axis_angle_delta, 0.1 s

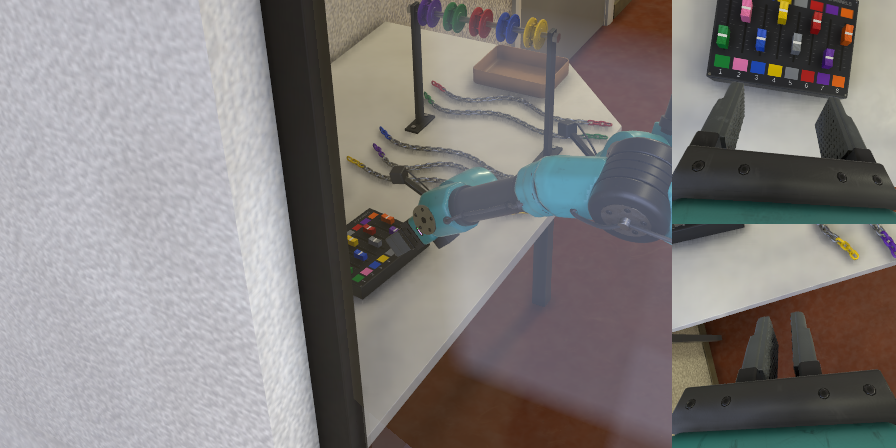R 625 -123 161, 66 -24 -71, -34 -94 0, 17. L 871 -30 109, 66 -25 -71, -35 -94 0, 70. Camera 343 1429 1261, 34 -74 -58, -93 -36 -8

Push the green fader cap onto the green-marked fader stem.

right position: 0.0 0.0 0.0
left position: 0.8 -0.3 4.0; rotation: -0.35 -0.93 0.00 6.5
